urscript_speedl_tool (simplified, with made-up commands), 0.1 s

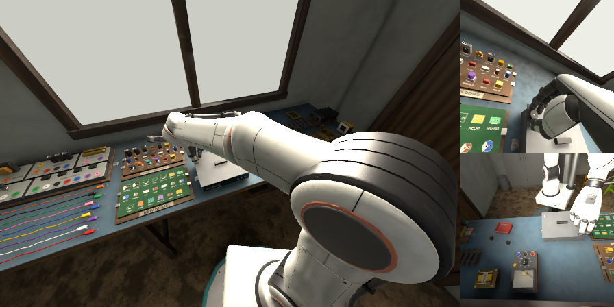R -158 523 493, 0 100 0, 4 0 100, 17, tips 17 44 176, 35 82 178, 10 83 178, -14 61 79, -31 59 73. Base. Head 4 45. Camera 606, 0 71 70, 100 0 0

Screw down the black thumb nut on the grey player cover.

speedl(in_tool([0.001, -0.003, -0.010, 0.00, 0.00, 0.00]), a=5)
rq_move(213)
set_thumb([0.000, -0.026, 0.000])
set_index([0.001, 0.037, 0.001])
set_middle([0.002, 0.035, 0.000])
set_ring([0.001, -0.007, 0.012])
set_little([0.000, 0.000, 0.000])
set_base([0.000, 0.000, 0.00])
set_head([0.00, 0.00])
